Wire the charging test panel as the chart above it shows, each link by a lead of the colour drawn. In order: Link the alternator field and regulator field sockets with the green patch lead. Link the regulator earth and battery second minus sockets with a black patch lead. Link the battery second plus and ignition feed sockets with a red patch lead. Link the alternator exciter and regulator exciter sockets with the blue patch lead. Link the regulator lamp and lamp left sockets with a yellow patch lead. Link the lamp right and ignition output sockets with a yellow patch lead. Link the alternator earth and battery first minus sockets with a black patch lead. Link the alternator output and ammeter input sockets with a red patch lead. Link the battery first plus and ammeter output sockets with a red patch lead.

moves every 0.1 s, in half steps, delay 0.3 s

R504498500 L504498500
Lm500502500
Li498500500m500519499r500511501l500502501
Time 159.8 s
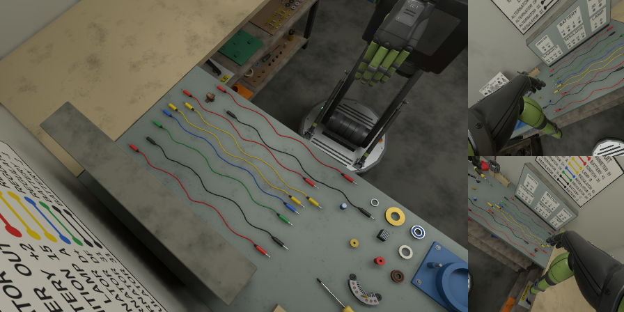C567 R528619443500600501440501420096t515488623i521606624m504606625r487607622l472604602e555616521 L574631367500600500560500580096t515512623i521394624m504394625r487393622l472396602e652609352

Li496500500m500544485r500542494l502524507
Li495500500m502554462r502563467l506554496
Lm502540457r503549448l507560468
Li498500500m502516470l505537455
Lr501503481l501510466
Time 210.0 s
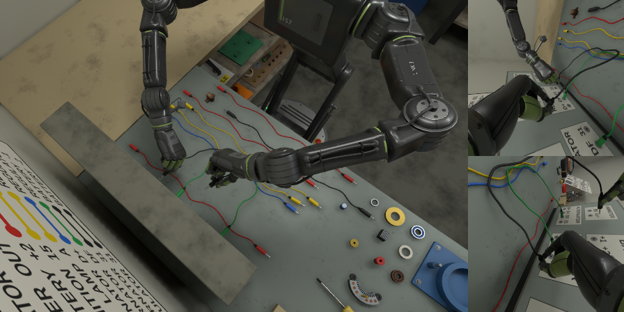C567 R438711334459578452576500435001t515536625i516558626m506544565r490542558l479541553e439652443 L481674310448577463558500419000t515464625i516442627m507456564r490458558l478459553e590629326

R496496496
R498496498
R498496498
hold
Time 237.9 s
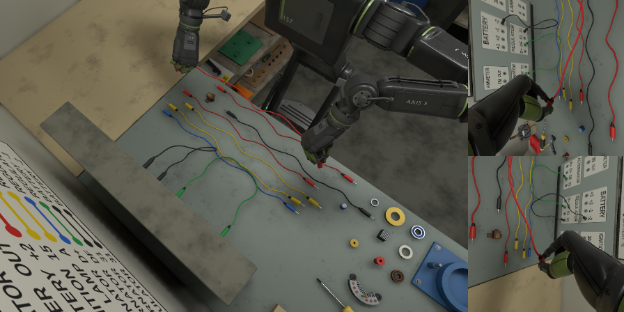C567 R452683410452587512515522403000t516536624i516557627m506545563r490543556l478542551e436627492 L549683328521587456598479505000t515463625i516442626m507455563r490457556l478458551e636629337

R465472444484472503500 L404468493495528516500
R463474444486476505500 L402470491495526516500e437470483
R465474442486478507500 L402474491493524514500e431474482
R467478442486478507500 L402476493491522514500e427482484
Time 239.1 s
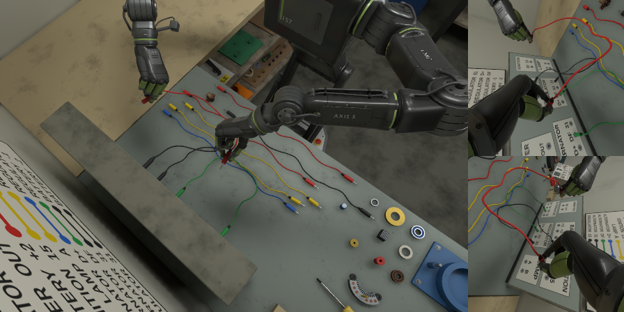C567 R431670372452579463564502423001t516536624i516557627m506545563r490543556l478542551e434629484 L485668325470580448586499449000t515463625i516442626m507455563r490457556l478458551e595618328

R465526444498486500500 L419528480500514502500
R467530448 L439532471
R474526461 L464528468
R481518475 L481520473
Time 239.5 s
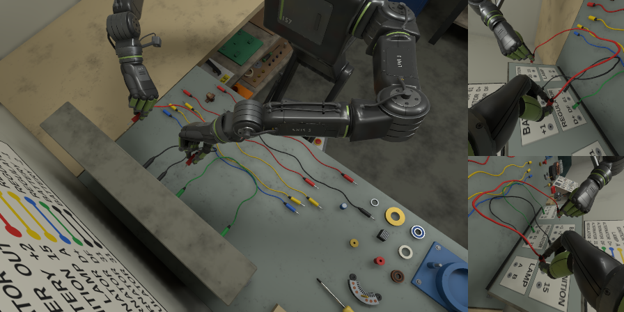C567 R424673360457577454574501433001t515536624i516557627m506545563r490543556l478542551e433633472 L462671324461579452577499436000t515463625i516442626m507455563r490457556l478458551e575625329

R491508487t501512496i502487496 L493510482t500488496i503514495r500500499
R498502494t501508497i502491497 L498506492t500493498i502510497
R500500498t501507498m500500501r500500501l500499501 Lt499494498i501508497m500501501r500501500
Rt501508498m500499502r500499501 Lt500493498r500501501l501501501
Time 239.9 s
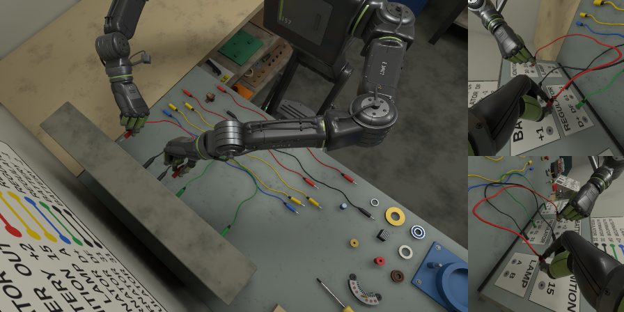C567 R418679351458578453575501434001t515536624i516557627m506545563r490543556l478542551e433638462 L454677317460579453576500435000t515463625i516442626m507455563r490457556l478458551e565633331

Ri501491498r500499502l500499502 Lm499501502r500501502
hold
hold
hold
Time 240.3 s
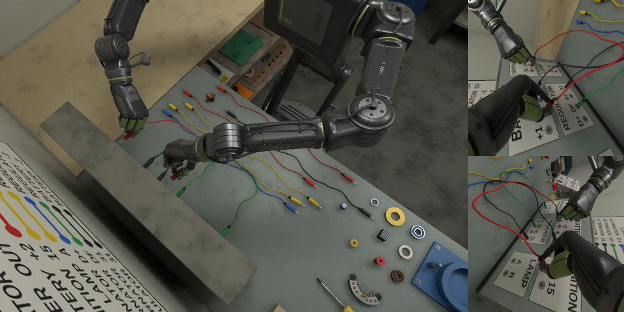C567 R418679351458577453575501434001t515535624i516557627m506545564r490542557l478541552e433638461 L454677317460578453576500436001t513465625i516442625m507456564r490458557l478459552e564634331

L504498500
R504498500 L506498498
Lt502492498m500500501l500500501
hold
R504496500
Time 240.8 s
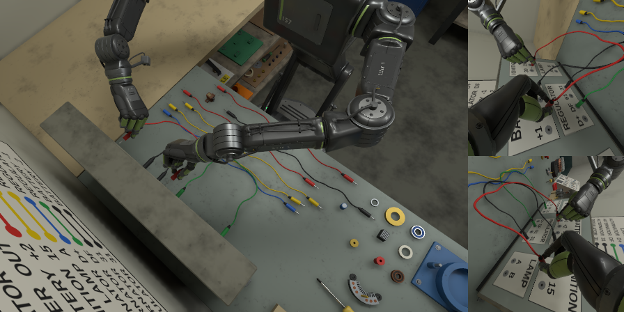C567 R418679351458577453575501434001t516535624i516558627m506544564r490542558l478541553e433638461 L454677317460578452576500436001t513465625i516442625m506456565r490458558l478459552e564634331

hold
hold
hold
hold
hold
